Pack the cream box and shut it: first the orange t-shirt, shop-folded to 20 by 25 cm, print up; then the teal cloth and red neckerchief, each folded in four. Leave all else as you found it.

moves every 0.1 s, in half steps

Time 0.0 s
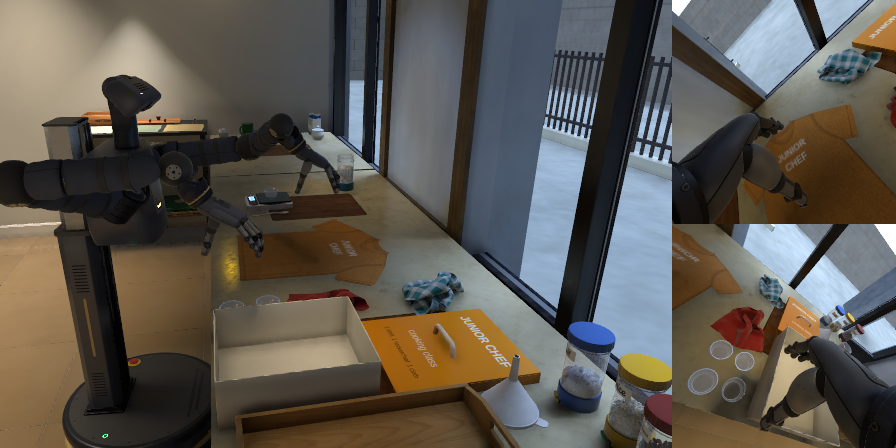C520 R443611518500600500599500513096t515488623i521606624m504606625r487607622l472604602e341568498 L487609630500600500401500487096t515512623i521394624m504394625r487393622l472396602e426590693

Rm500499500r500499500 Lm500501500r500501500
R503506509500496500500 L503502506500502500500
R505514520500492500500t500501500i500499500 L510504516503508500500t500499500i500501500
R508528537500484500500t500503501i500498501r500499500l500499501 L519510529504514499500t500497501i500502501r500501500l500501501
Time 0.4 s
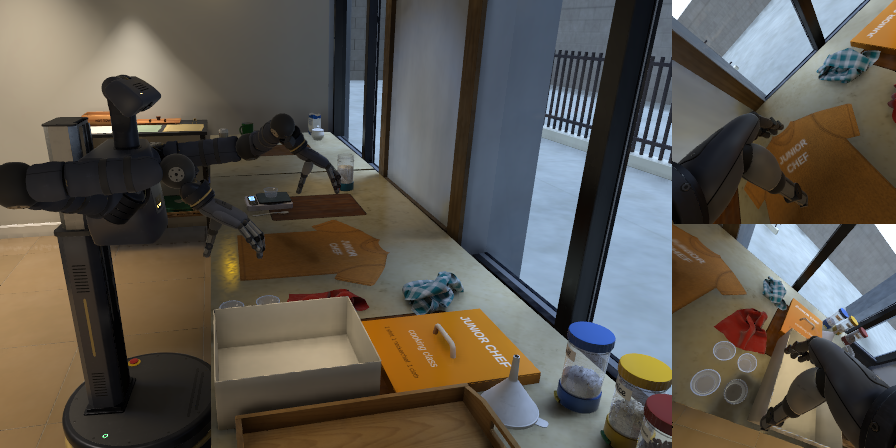C520 R444613521500600500598500517096t515489623i521605624m504606625r487606622l472604602e342568497 L488610632500600501400500491096t515511623i521395624m504395625r488394622l472396602e426591694

R513538551500478500500t500514503i500492502m500494500r500497500l500497502 L527514537504520499500t500486503i500508502m500506500r500503500l500503502
R517546564500472500500t500502501i500498501m500497500 L531518545507524499500t500498501i500502501m500503500
R517550573500468500500t500501500i500499500m500499500r500499500l500501500 L536518549507528499500t500499500i500502500m500501500r500501500l500499500
R515552577500466500500t500499500i500500499m500501500r500498500l500498501 L534520550507528499500t500501500i500500499m500500501r500502500l500502501
